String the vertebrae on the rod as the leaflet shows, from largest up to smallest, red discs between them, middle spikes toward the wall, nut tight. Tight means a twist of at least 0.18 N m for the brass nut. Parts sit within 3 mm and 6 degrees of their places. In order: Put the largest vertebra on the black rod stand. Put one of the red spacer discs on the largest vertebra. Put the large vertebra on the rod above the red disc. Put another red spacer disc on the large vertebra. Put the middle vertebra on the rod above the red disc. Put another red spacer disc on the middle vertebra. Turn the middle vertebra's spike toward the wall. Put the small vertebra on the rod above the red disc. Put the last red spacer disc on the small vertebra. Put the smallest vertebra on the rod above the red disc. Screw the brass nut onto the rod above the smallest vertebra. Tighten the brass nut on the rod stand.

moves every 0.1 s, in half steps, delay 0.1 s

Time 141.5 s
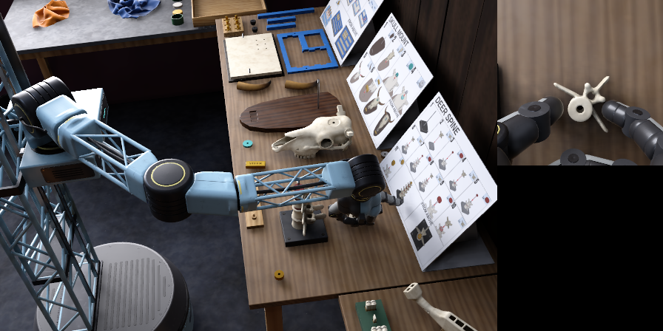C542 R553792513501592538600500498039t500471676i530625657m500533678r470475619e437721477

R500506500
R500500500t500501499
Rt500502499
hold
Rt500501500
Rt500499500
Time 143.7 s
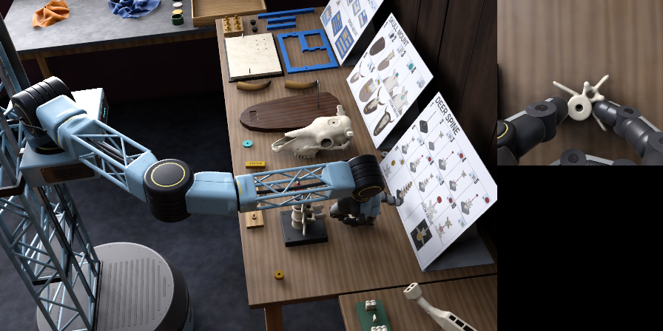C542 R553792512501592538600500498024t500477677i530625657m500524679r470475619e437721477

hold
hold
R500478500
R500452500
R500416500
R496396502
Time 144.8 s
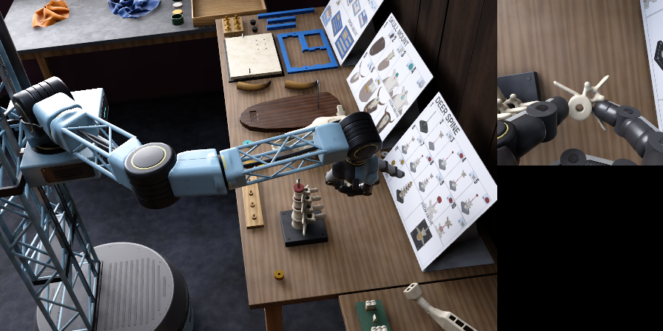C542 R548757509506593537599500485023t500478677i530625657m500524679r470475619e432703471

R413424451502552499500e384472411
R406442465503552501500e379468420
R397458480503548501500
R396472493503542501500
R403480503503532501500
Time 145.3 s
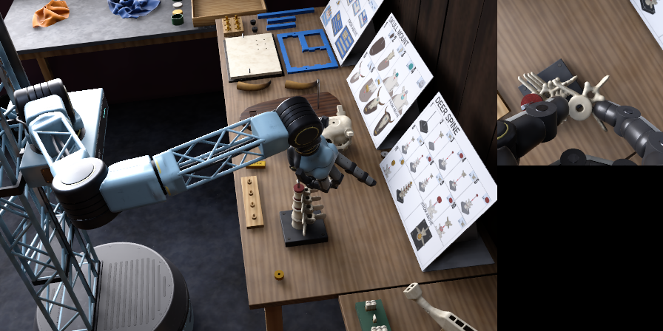C542 R525741500522592531583499444023t500478677i530625657m500524679r470475619e401693450

R423490510503520501500
R451500517503510501500
R477504517501504502500
R491502510
hold
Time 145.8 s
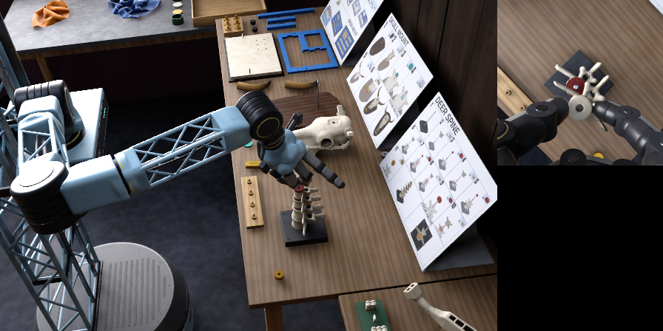C542 R510739503527592528574499433023t500478677i530625657m500524679r470475619e384687443

hold
hold
R503500503
R505500507
R506502508
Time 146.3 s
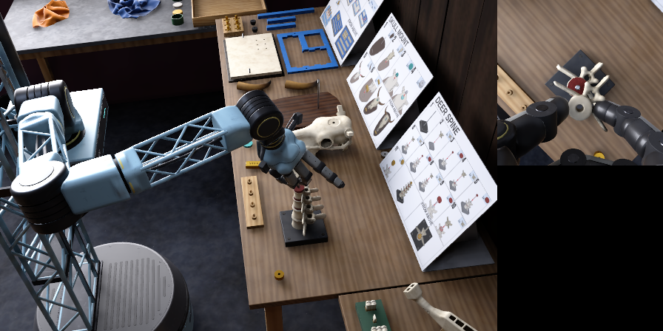C542 R511739503526592529574500433023t500478677i530625657m500524679r470475619e384687443

R507502510502498499500
R507500510
R507500510
R507502510
R506502508
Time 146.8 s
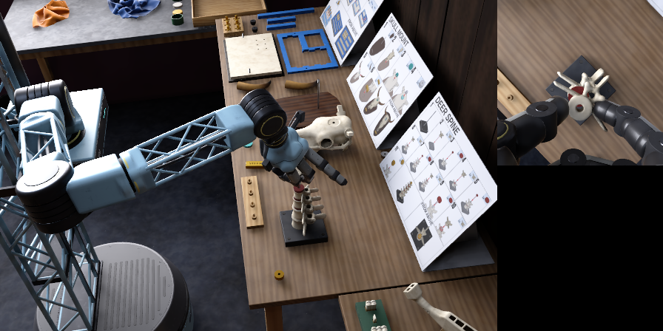C542 R512739506526592530575500434023t500478677i530625657m500524679r470475619e386688444

R505504507
R502506505
R502508504
R501506502
R501506502
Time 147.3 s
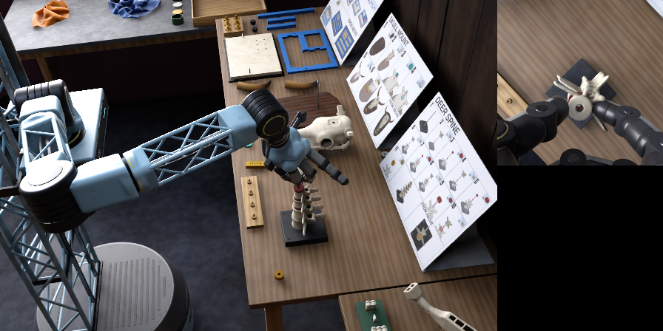C542 R513741507526592530575500434023t500478677i530625657m500524679r470475619e388688444

R500506500
R500506500
R500506500
R498508501
R498510501
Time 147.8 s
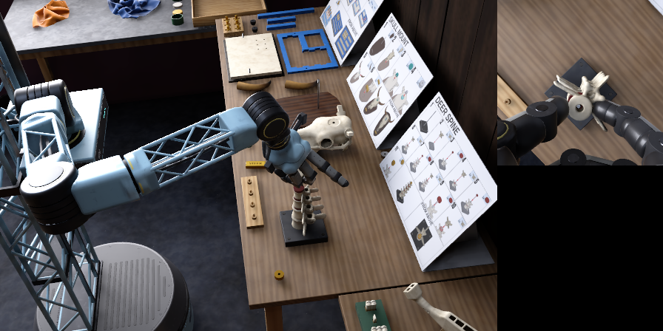C542 R513742507526592530575500434023t500478677i530625657m500524679r470475619e388689444

R500508500
hold
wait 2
R500502500
R500516500
R500530500
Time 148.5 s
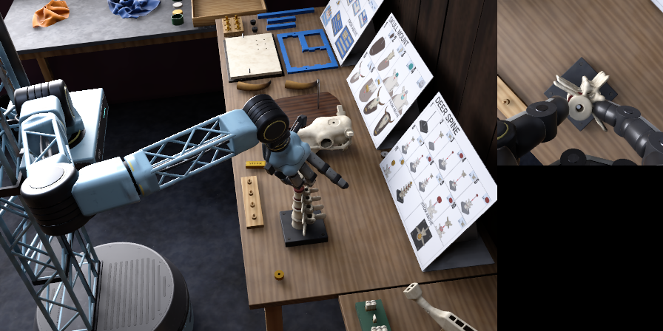C542 R513744507526592530575500434023t500478677i530625657m500524679r470475619e388690444

R500534500
R500524500
R500512500
Rt500500499m500498499
R500506500500500500500t500499498m500497499
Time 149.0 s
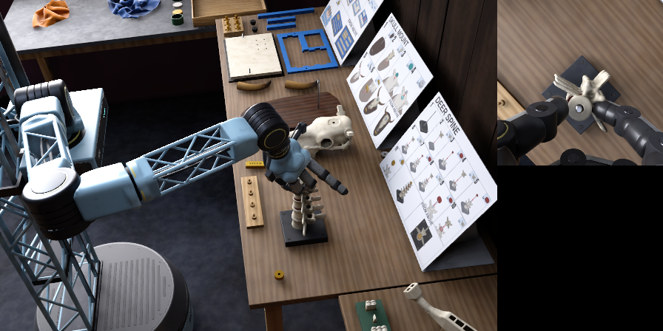C542 R513749507526592530575500434023t500478677i530625657m500524679r470475619e388693443

Rm500496498
Rt500488498m500505499
Rt500483499m500510500
Rt500481500m500512501
Rt500493501m500510501
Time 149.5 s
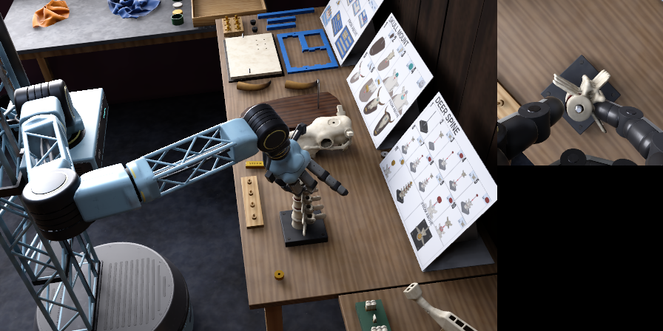C542 R513750507526592530575500434036t500468675i530625657m500528677r470475619e388693443

Rt500503501m500501500
Rt500507501m500497500
Rt500506500m500495500
Rt500504500
hold
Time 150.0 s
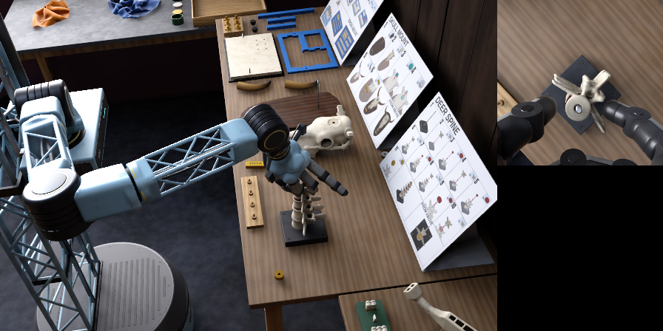C542 R513750507526592530575500434044t500465676i530625657m500532678r470475619e388693443

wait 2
R499496498
R498490496
R498472496
R497458493
R483456466497498503500
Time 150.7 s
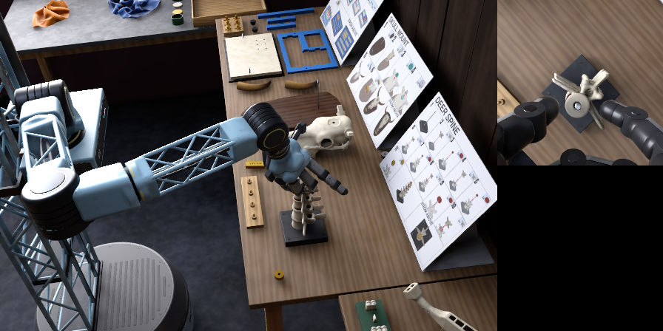C542 R513746507527592530575500434040t500467676i530625657m500531678r470475619e387690444

R470474437492498506500
R461512417486498513500
R463552416481496517500
R468584422478494519500
R474598431476494519500
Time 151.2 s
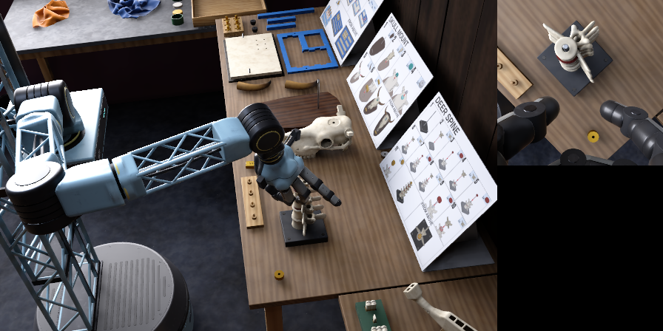C542 R505749489517596521577500436040t500467676i530625657m500531678r470475619e382687442

R476604436476496519500
R478604440478496519500e521518504
R478594444480496515500e516522502
R480582454485496511500e511522500
R487562471490498507500e506518499
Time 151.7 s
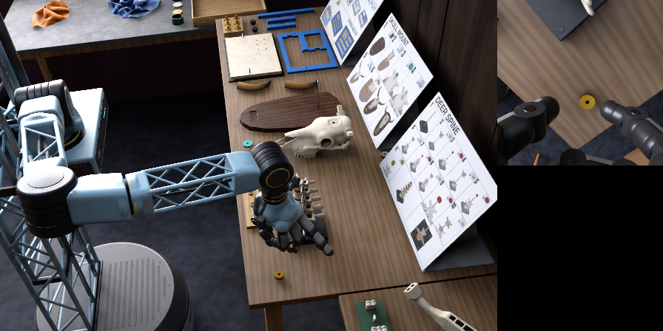C542 R498774473502600504579501439040t500467676i530625657m500531678r470475619e385692443

R493544484e504516498
R497524493e502510499
R499508498497500499500e500500500
hold
hold
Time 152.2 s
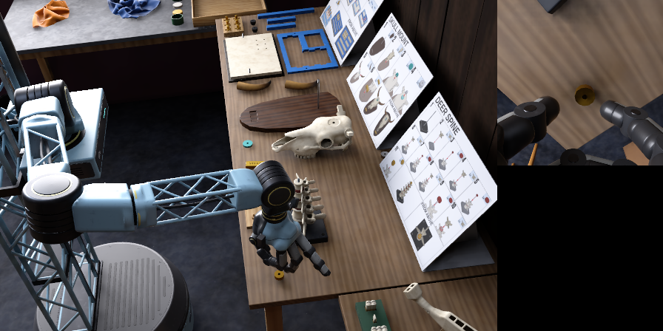C542 R497782469500600501579500439040t500467676i530625657m500531678r470475619e386694442

R499516494t500501500i500499500m500499500r500512528
R501532488t500503500i500499501m500495499r500572563
R501540488t500501500m500499500r500647535
R501536493i500504496r500637508
R498530496i500502498
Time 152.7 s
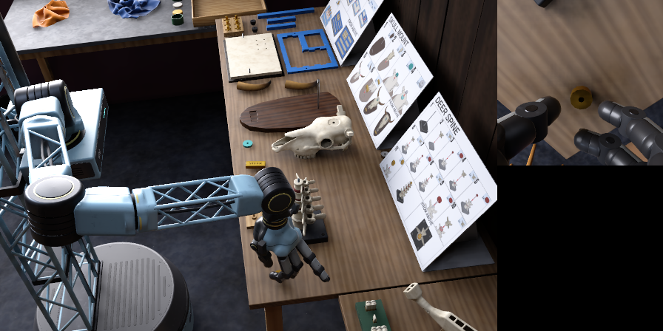C542 R497788467500600500580500439036t500469676i530623659m500528678r470570684e386697442

R499524498r500528481
R500514500i500503497r500508493
Ri500503497
hold
R500498500
